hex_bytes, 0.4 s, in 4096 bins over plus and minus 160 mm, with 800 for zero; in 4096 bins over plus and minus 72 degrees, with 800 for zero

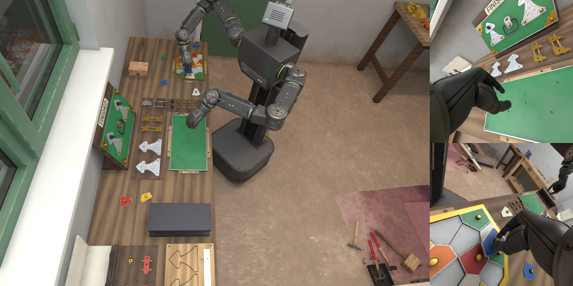R -28 1192 1394, -1 100 1, 41 1 -91, 1, tips 13 29 104, 13 48 105, 5 38 54, -9 34 49, -18 34 44. L 16 1110 880, 0 100 0, 85 0 53, 10, tips 13 -24 105, 13 -56 105, 5 -36 62, -8 -34 56, -18 -33 50. Base. Camera 1251, 9 81 57, 99 -11 0

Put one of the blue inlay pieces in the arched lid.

91D7CF8C68007FE737FFF8008008008008008008008008007FD8107F27FB80C7F1800800800800800800E01800800800800800800800800800800800800800800800800800800
